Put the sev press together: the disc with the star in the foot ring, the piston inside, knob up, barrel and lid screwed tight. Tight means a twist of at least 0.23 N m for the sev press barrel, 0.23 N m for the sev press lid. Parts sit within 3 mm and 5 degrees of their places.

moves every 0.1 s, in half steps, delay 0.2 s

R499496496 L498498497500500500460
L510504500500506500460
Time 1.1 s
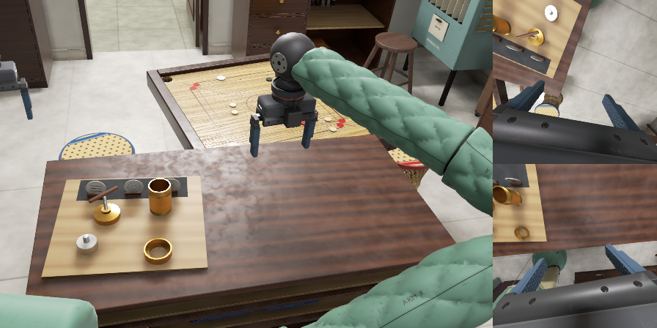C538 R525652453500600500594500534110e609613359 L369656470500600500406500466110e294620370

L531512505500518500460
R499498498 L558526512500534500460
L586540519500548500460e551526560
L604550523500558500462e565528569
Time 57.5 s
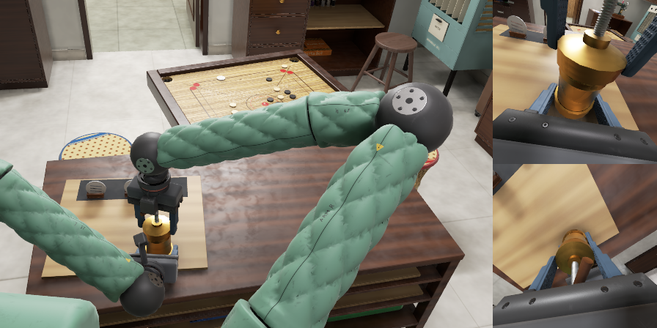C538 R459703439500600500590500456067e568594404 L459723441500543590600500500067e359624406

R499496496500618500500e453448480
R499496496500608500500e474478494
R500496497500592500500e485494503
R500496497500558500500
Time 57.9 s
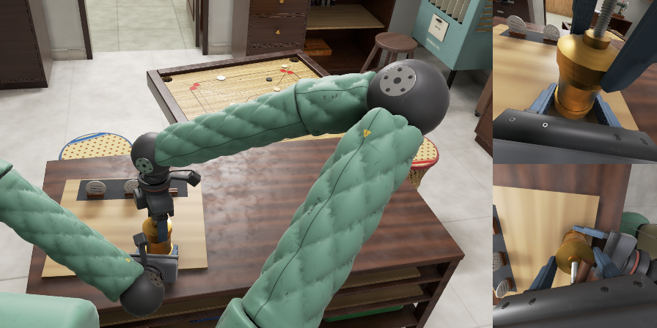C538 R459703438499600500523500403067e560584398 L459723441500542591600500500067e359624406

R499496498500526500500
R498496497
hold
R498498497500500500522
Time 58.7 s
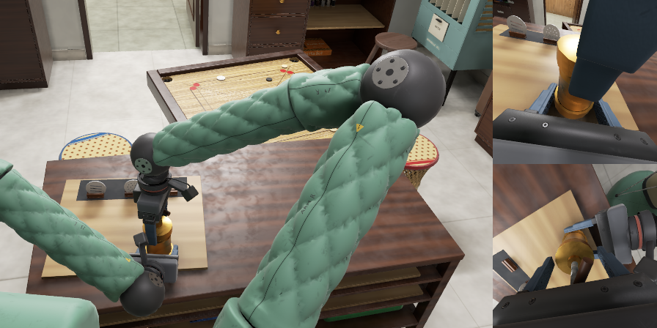C538 R459703438500600500490500401089e558582397 L459723441500543591600500500067e359624406

R500498497500416500500
R499498496500394500500e543570538
R499498498500386500500
R499498498500384500500
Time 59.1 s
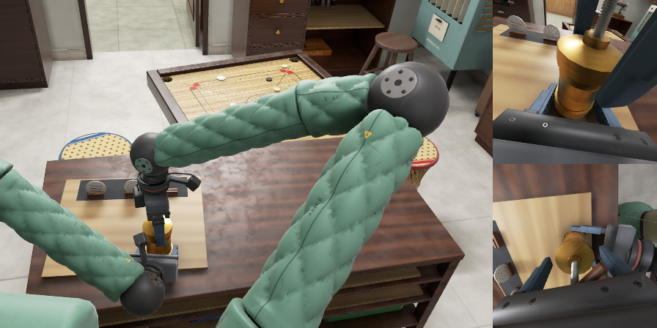C538 R459703438500600500545500411089e566591402 L459723441500543591600500500067e359624406

R498496497500386500500
R498496497500386500500e524554530
R498498497500386500500
R499498498500384500500
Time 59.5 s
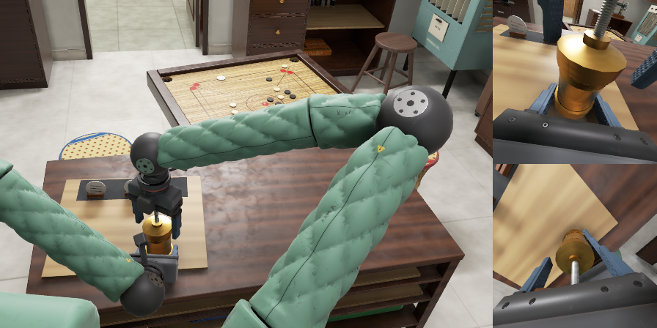C538 R459703438500600500597500476089e572602407 L459723441500542591600500500067e359624406

R499498496500388500500e515546521
R499496496500386500500
R499498498500386500500e513542521
R499496498502386499500
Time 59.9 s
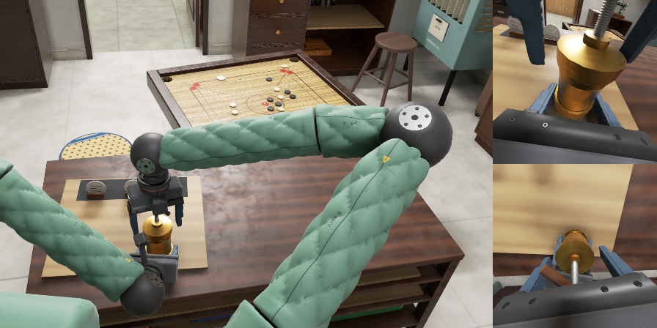C538 R459703438500600500582500558089e576611410 L459723441500542591600500500067e359624406

R498498497500386500500e509538519
R498496497500384500500
R499498498500386500500e506534515
R499498498502388499500
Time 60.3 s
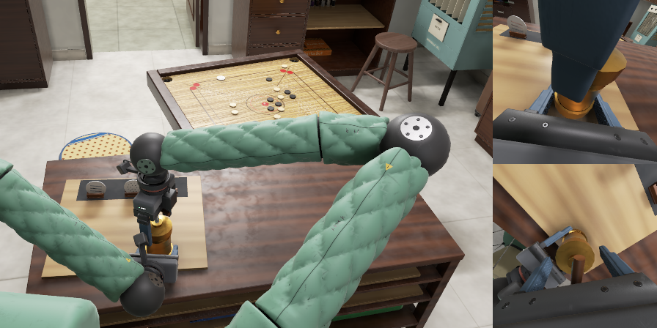C538 R459703438500600500509500600089e578618413 L459723441500542591600500500067e359624406

R498498497500388500500e505532514
R498496497500386500500
R500496497500390500500e507532512
R498496497500392500500
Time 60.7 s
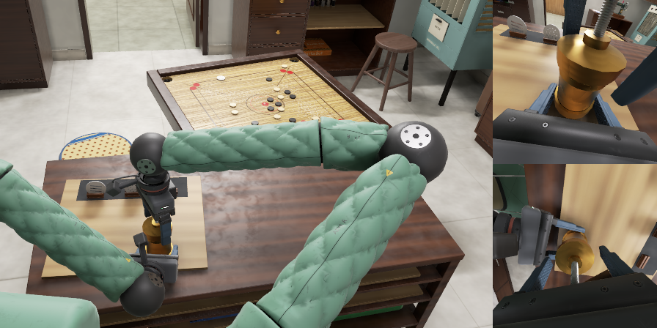C538 R459703438500600500432500573089e580623415 L459723441500543591600500500067e359624405

R498498497500392500500
R499498498500390500500e505528511
R499496498501392502500
R499498498501394502500e503524508
